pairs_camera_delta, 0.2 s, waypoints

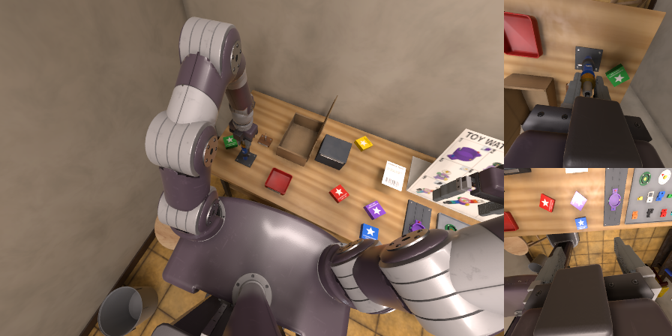R 511 83 494, 0 43 90, 94 32 -15, 94. L -31 -101 817, 0 43 90, -86 -46 22, 27. Base. Head 20 64. Camera 1634, 0 -43 -90

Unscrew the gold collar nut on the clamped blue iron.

R: position x=+0 y=+0 z=+0 rotation rx=+0.1 ry=+0.0 rz=+0.0 | L: position x=-1 y=+0 z=+0 rotation rx=+0.0 ry=-0.1 rz=+0.0 grip=+15 | base forward=+0 left=+0 turn_left=+0.0 | head pan=-0.2 tilt=+0.0
